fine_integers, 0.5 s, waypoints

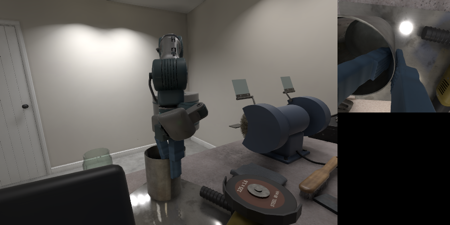R 768 207 83, 0 0 -100, 51 86 0, 5. Camera 1130 323 314, -93 -31 -19, -31 95 -6
76798,20727,8346,8254,30291,-66,469

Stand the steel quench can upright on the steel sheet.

76741,20722,7812,8261,30298,-119,0
